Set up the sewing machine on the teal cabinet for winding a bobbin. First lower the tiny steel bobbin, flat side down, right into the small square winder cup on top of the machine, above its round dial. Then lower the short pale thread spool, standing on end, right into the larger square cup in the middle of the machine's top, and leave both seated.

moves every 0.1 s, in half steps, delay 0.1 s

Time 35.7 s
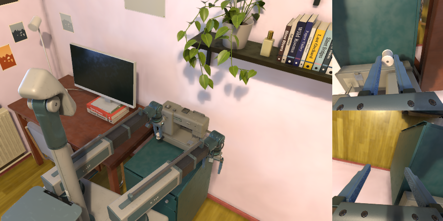C538 R572794500500600500410500544080e554731482 L497794571507599509418500557026e477731545

R497440499e500456500 L497440499e500456500
R497440499e500456500 L497440499e499456498
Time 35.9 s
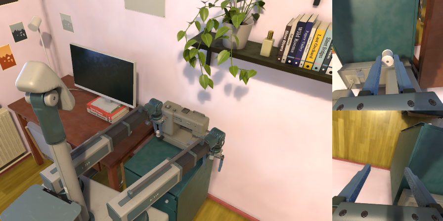C538 R572789500500600500410500544080e554726482 L497789571507599509418500557026e477726545

R499438498e500456500 L499440498e499456498
R499440498e500456500 L499442498e500456500
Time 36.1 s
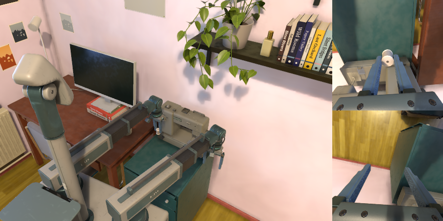C538 R572784500500600500410500544080e554721482 L497784571507599509418500557026e477721545

R499440498e500456500 L499440498e500456500
R499438498e500456500 L499438498e499456498
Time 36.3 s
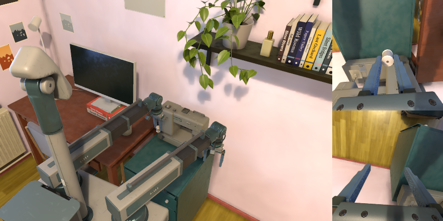C538 R572779500500600500410500544080e554716482 L497779571507599509418500557026e477716545

R499440498e500456500 L497440499e500456500
R497438499e500456500 L497438499e500456500
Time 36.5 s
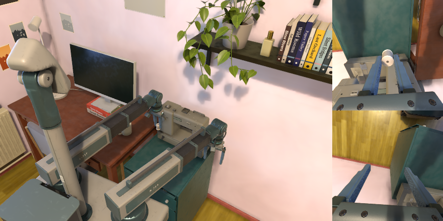C538 R572774500500600500410500544080e554711482 L497774571507599509418500557026e477711545

R498440501e500456500 L497440499e500456500
R498440501e500456500 L499442498e500456500
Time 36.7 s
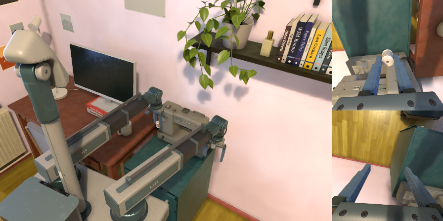C538 R572769500500600500410500544080e554706483 L497769571507599509418500557026e477706545

R499446498e500456500 L499446498e501456502
R499452498e500456500 L499454498e504456503
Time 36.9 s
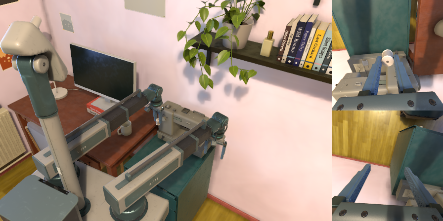C538 R572764500500600500410500544080e554701483 L497764571506599509418500557026e477701545

R499464498e500468500 L497464499e501468502
R497478499e500482500 L498478501e501482502
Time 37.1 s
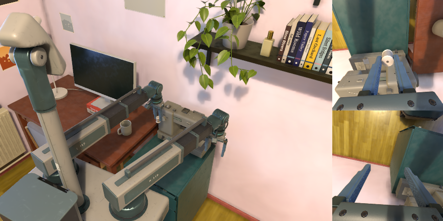C538 R572760500500600500410500544080e554697483 L497760571506599509418500557026e477697546

R497490499 L500490500e500492500
hold
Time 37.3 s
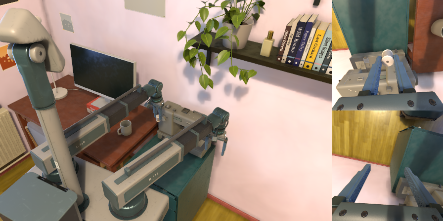C538 R572759500500600500410500544080e554696483 L497759571506599509418500557026e477696546

hold
L500496500
L511496508
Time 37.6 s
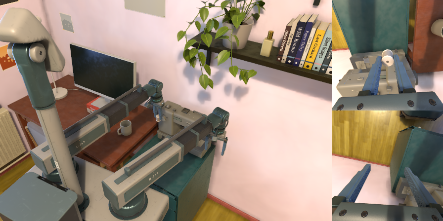C538 R572759500500600500410500544080e554697483 L497759571506599509418500557026e477697546

L524496517
L542496531
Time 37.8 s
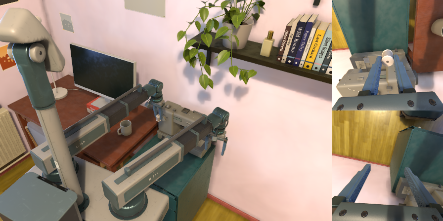C538 R572759500500600500410500544080e554696483 L499759572506599509418500557026e480696548

L555496540
L567496548
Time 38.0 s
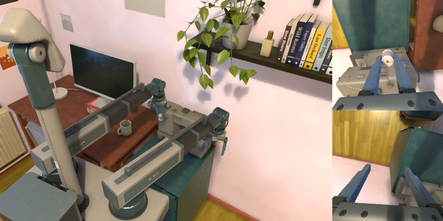C538 R572759500500600500410500544080e554696483 L504759576506599509417500556026e486696553

L574496553
L576496557
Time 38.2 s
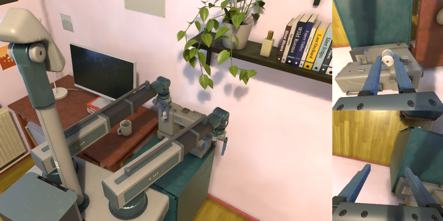C538 R572759500500600500410500544080e554696483 L512759581506599508418500557026e493696559

L573496556
L575496555
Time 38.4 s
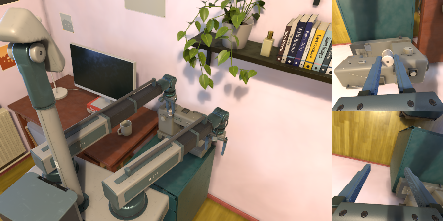C538 R572759500500600500410500544080e554696483 L520759588506599508417500557026e501696565

L574496553
L569496551
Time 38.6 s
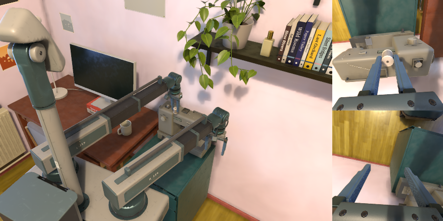C538 R572759500500600500410500544080e554696483 L529759594506599508417500557026e510696571

L559496545
L548496535
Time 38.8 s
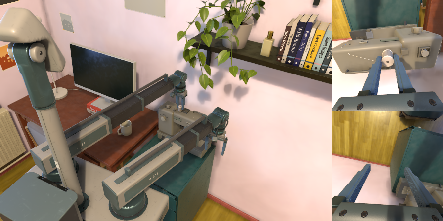C538 R572759500500600500410500544080e554696482 L536759599506599508418500557026e516696577

L534496524
L514494511
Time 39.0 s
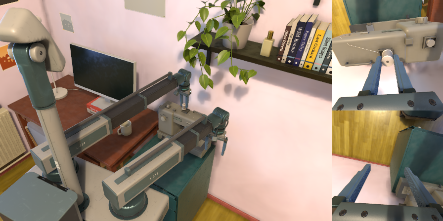C538 R572759500500600500410500544080e554696482 L541759603506599508418500557026e520696580

hold
L497494499
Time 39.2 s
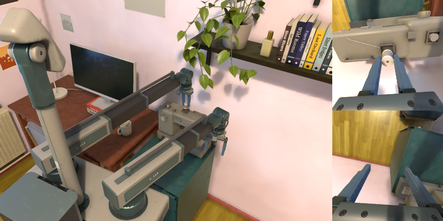C538 R572760500500600500410500544080e554696482 L542759604506599509418500557026e521696580

hold
L499496498
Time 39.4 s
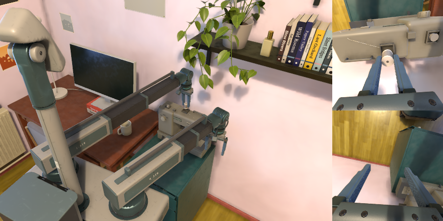C538 R572759500500600500410500544080e554696482 L542759604506599509418500557026e521696580

R499506498e500510500 L497506499e500510500
R499520498e500524500 L497520499e500524500
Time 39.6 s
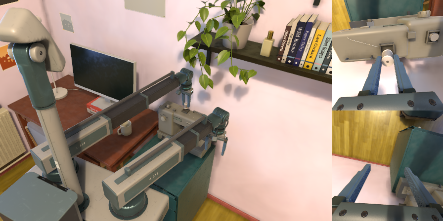C538 R572760500500600500410500544080e554697482 L542760604506599509418500557026e521697580

R497532499e500536500 L497530499e500536500
R497530499e500532500 L499528498e500532500
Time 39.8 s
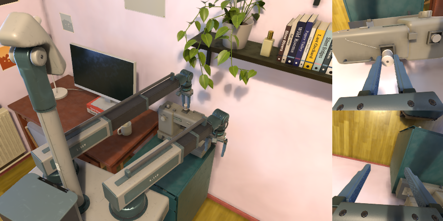C538 R572764500500600500410500544080e554701482 L542764604506599509418500557026e521701580

R497516499e500520500 L499516498e500520500
hold
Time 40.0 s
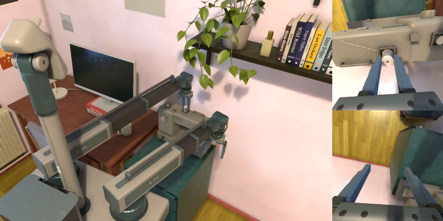C538 R572766500500600500410500544080e554703482 L542766604506599509418500557026e521703580

hold
L497496499500500500515
hold
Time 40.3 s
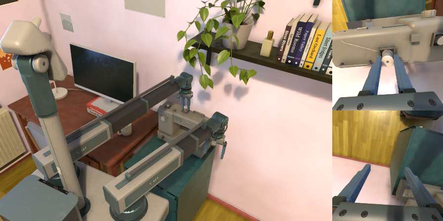C538 R572766500500600500410500544080e554703482 L542766604506599509418500557026e521703580

hold
hold
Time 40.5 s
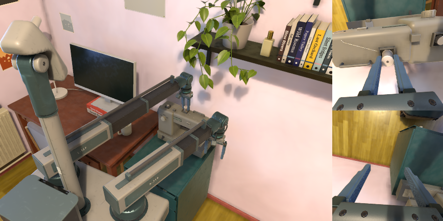C538 R572766500500600500410500544080e554703482 L542766604506599509418500557026e521703580

hold
hold
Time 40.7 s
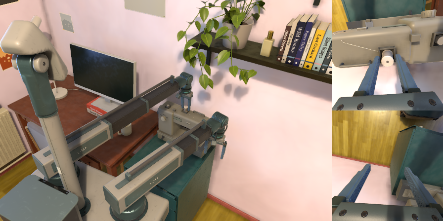C538 R572766500500600500410500544080e554703482 L542766604506599509418500557041e521703580

hold
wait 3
R499488498e502492499 L499488498e501492502
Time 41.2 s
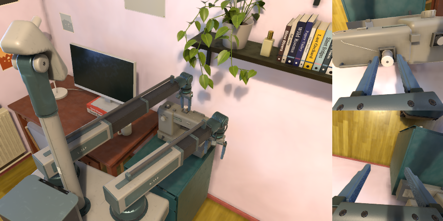C538 R572766500500600500410500544080e554703482 L542766604506599509418500557041e521703580

R499474498e502478499 L499474498e501478502
R497460499e501464502 L499458498e500464500
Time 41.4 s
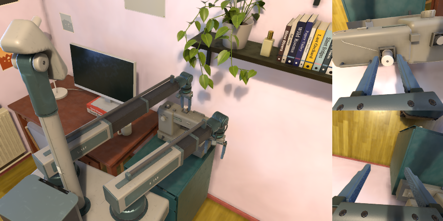C538 R572764500500600500410500544080e554701482 L542764604506599509418500557041e521701580

R497452499e501458502 L497452499e500458500
R497456499e501460502 L497456499e501460502
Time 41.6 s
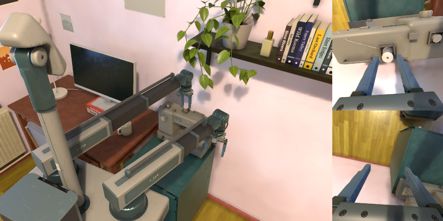C538 R572760500500600500410500544080e554697482 L542759604506599509418500557041e521697580

R499470498e501474502 L497468499e501474502
hold
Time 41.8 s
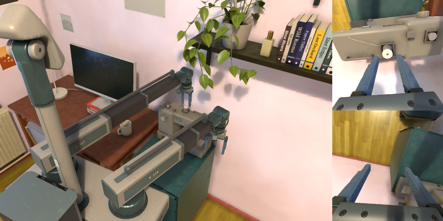C538 R572756500500600500410500544080e554693482 L542756604506599509418500557041e521693580

hold
R497498499
